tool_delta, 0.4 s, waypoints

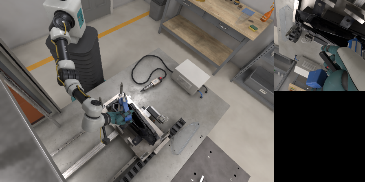R 55 739 288, 88 -5 47, 4 100 3, 76, tips 10 21 126, 32 126 113, 2 98 127, -13 79 123, -25 88 109. Base. Camera 1182, 10 86 50, 99 -11 0

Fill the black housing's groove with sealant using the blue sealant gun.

R485502490503495504486t499513498i500500500m500500501r500488498l501490502 B500500500
